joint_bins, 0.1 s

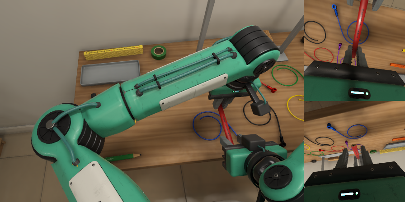R joints 104 -9 -103 119 -116 96 -50, 404 126 127, 65 -1 -76, 1 100 0, 34. L joints 81 37 -77 114 86 -100 75, 511 127 125, 1 1 -100, 1 100 1, 13. Torso joints 519. Camera 264 332 617, 49 -3 -87, -10 -99 -2

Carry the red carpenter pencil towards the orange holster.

128 128 128 128 128 128 128 0 128 128 128 128 128 128 128 1 128
